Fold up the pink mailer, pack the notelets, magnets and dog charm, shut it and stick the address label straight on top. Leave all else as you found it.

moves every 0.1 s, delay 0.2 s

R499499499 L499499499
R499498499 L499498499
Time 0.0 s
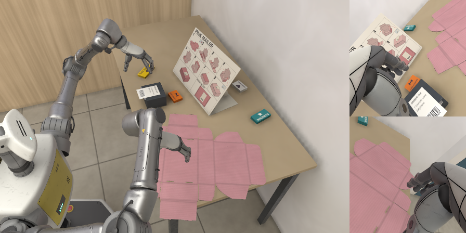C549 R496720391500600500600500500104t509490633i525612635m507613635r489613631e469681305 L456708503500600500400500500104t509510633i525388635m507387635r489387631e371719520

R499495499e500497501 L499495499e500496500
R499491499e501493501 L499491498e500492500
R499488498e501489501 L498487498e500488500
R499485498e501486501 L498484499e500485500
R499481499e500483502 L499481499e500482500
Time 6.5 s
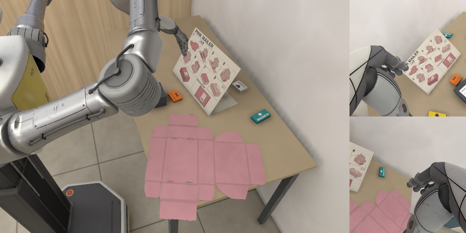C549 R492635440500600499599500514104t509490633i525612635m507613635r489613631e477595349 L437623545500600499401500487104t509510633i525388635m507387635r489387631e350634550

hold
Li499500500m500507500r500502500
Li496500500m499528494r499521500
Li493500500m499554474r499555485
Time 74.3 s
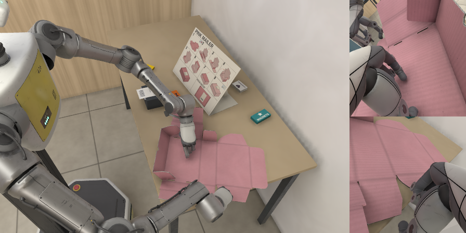C549 R543773367488598515574498567010t514519623i522545569m507547580r489543571e459690305 L513769429501600499481501598034t514484624i516415626m507453580r489457572e445695507

R501504504
R502500505500500500500 Li497483503
R502497505
R501495505
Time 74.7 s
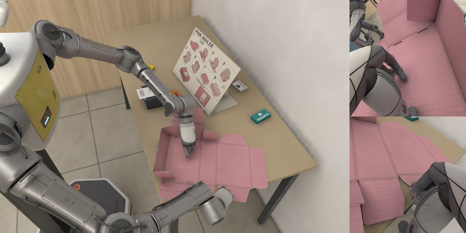C549 R544774369488598518573497569010t514519623i522545569m507547580r489543571e460691308 L513769429501600499481501598034t514484624i516415626m507453580r489457572e445695507

R500492506 Li497483502
R499489507499500499500
R497488509496500497500e501493492
R493487513493499495500
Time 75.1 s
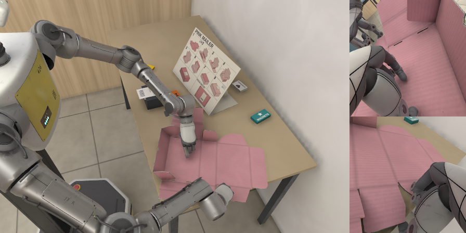C549 R544771371489598517573496569011t514519623i522545569m507547580r489543571e461690308 L513769429501600499481501598034t514484624i516415626m507453580r489457572e445695507

R490485518488495494500
R489485523485491493500
R492486527488486491500
R495489528495482491500
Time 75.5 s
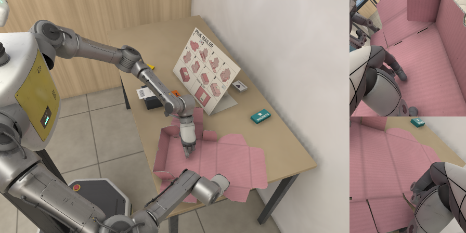C549 R541765377496600503569501573011t514519623i522545569m507547580r489543571e461688305 L513769429501600499481501598034t514484624i516415626m507453580r489457572e445695506

R496493529500479492500 Li497484503
R498495529502478493500
R498501528503479494500
R498506527503481495500
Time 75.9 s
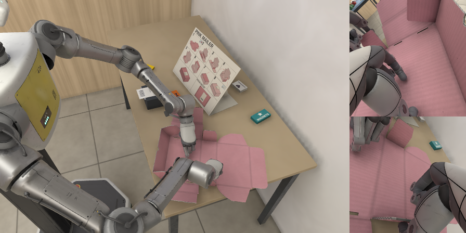C549 R539761389510599497546498589011t514518623i522545569m507547580r489543571e464686308 L513769429501600499481501598034t514484624i516415626m507453580r489457572e445695506

R499508523503485496500
R500509517502490497500
R500506510501495498500
hold
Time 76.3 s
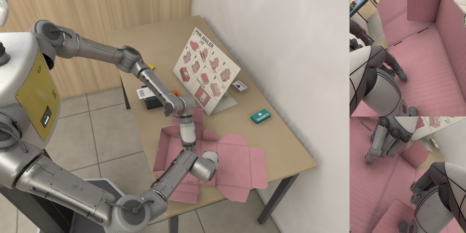C549 R538763401518598504521492597011t514518623i522545569m507547580r489543571e468683315 L513769429501600499481501598034t514484624i516415626m507453580r489457572e445695506

hold
hold
R501501499
Rt500497502i501498515
R501504501500499500500t500501500i497518550
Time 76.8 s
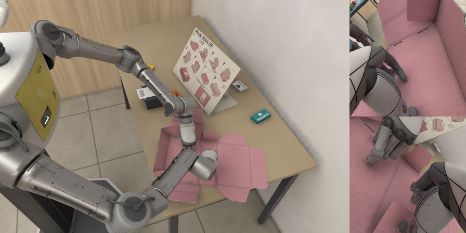C549 R538763402519598505518491598011t514519623i522545569m507547580r489543571e469683318 L513769429501600499481501598034t514484624i516415626m507453580r489457572e445695506

R501507502500498500500t501505499i495527551
R501508503t501509499i494528533 Li496484503
R500507504500499501500
R500508504500498501500
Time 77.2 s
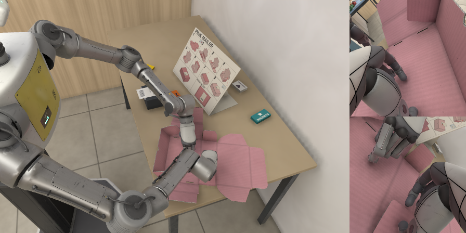C549 R538765403519598506517491598018t515521623i520563620m507547580r489543571e469684319 L513769429501600499481501598034t514484624i516415626m507453580r489457572e445695506

R501506503
R501500499t501504500e502497500
R500494496t501504500e502494494
R500492493t500502499i500498499e501494491
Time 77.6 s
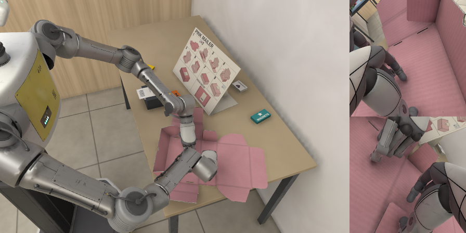C549 R538767404518598506515491598017t516526622i518571624m507547580r489543571e469685322 L513769429501600499482502598034t514484624i516415626m507453580r489457572e445695506

R500491493t500507498i501493497m500500498r500500498 Li497483502
R499492491499499499500t500502500i500501500m500501500r499500500
R499492488498499498500m500500501r500500501
R499493484497499498500r500500501
